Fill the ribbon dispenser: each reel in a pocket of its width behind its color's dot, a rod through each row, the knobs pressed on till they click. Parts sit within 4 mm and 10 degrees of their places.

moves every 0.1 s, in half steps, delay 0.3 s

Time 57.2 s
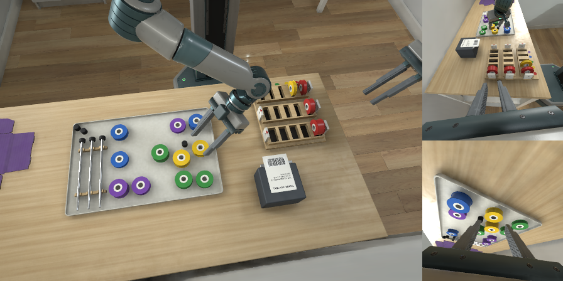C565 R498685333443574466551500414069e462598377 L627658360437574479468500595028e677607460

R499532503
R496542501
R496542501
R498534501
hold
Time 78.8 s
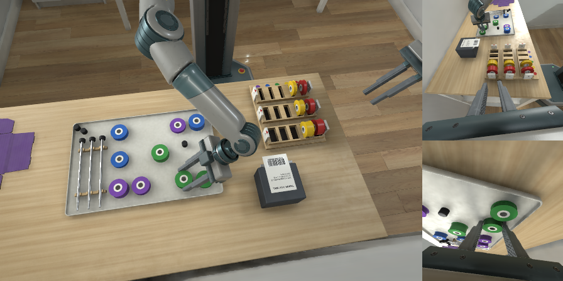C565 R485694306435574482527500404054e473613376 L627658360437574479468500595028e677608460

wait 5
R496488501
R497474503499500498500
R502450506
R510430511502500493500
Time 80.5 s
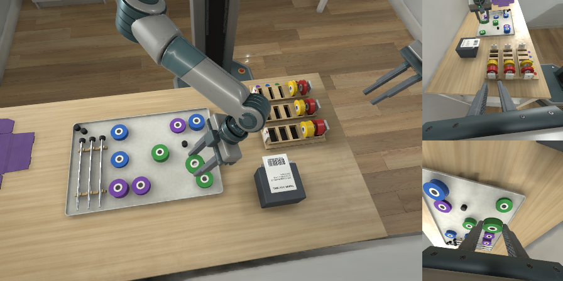C565 R497676314451586485526498403054e464598377 L627658360437574479469500595028e677608460

R635488597516506431500e451524500
R635494595516504431500e451540500
R635498595514504431500
R637500594514504431500
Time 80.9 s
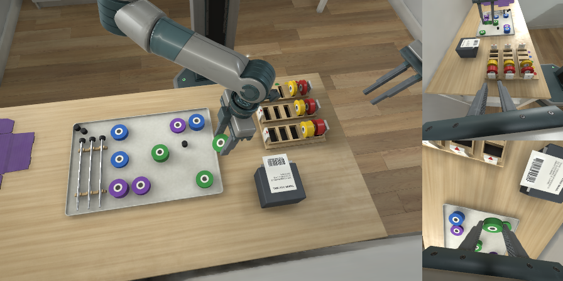C565 R520670330487599494523497403054e453595377 L627658360437574479469500595028e677608460

R635502595516504431500
R635504595516504431500
R635506595516504431500
R632510592515506433500
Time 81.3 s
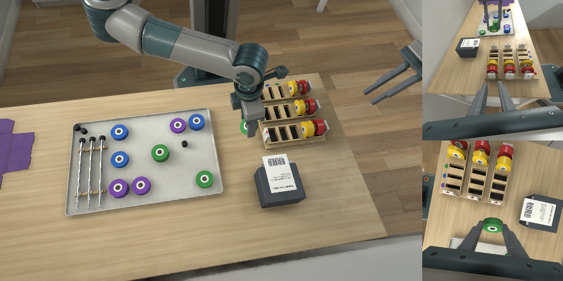C565 R541670345523597501519496402054e446603377 L627658360437574479469500595028e677608460

R621518585514506438500e488602508
R607528575513504445500
R581540556509502459500
R556550538505502473500
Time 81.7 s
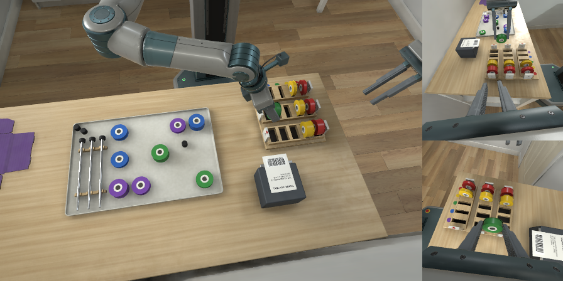C565 R560671358552585507517498401054e443614378 L627658360437574479469500595028e677608460

R533548520503502484500
R515538512
R506524506
hold
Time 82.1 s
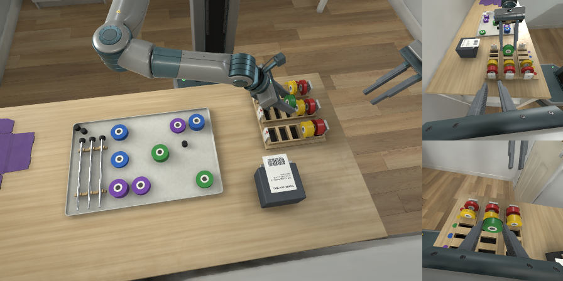C565 R575678368571569510515500401054e443630380 L627658360437574479468500595028e677608460

hold
hold
hold
R496498501
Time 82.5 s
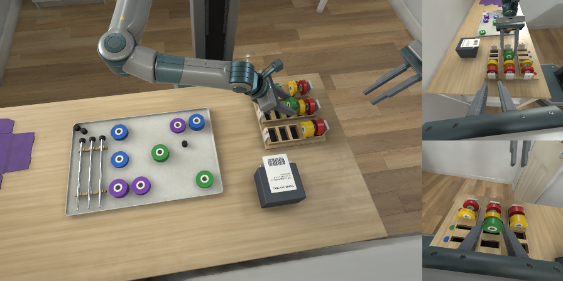C565 R576682369573567510514500401054e444633380 L627658360437574479469500595028e677608460

R496500501
R496502501499498498500
R498508501
R498510501
R499512503
R499514503
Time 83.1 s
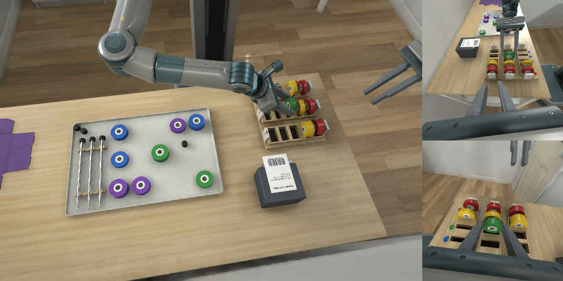C565 R576682369573567511515500401054e443633380 L627658360437574479469500595028e677608460

R497514503
R497514503
R499514503
R498512501
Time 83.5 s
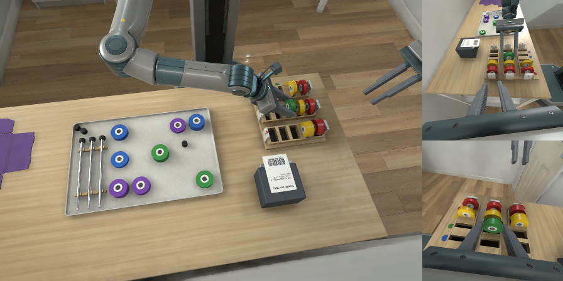C565 R576685368574567511515500401054e444635381 L627658360437574479469500595028e677608460

R498508501
R498504501500500500514
R499500503500500500512
hold
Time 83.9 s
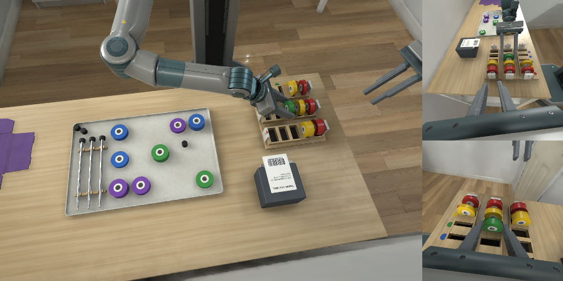C565 R576687369573567511515500401054e444636381 L627658360437574479469500595028e677608460

hold
hold
hold
R496486501
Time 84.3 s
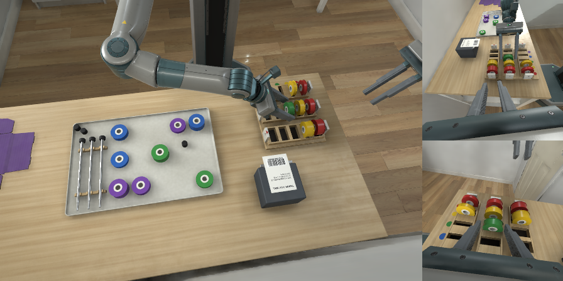C565 R576688369573567511515500401066e444637381 L627658360437574479469500595028e677608460

R496472501
R487448498499500504500
R472434493498500511500
R438432481493498523500
R405444470492498537500
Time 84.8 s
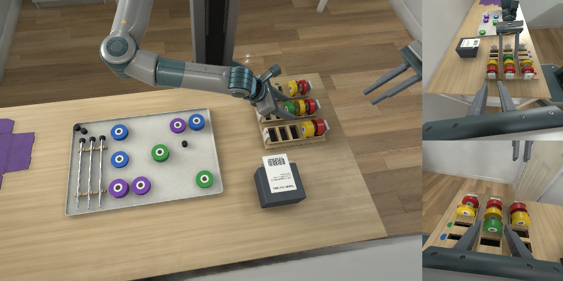C565 R576685368573567511515500401066e444636381 L627658360437574479469500595028e677608460

R371460458490496550500
R349474451489496559500e480392496 Le495502493
R334484443487496566500
R327490442486496569500
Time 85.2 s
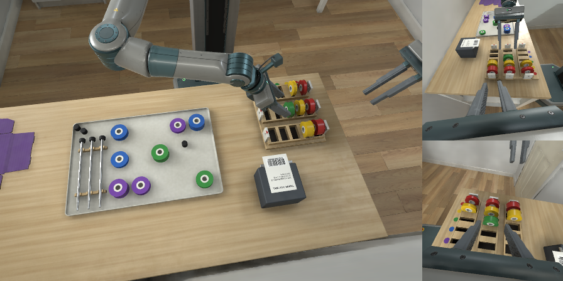C565 R564675364561579509516498401066e440621379 L627658360437574479469500595028e677608460

R325492440486496570500
R323492441486496570500
R320494440486496570500e508430504
R320498440486496570500
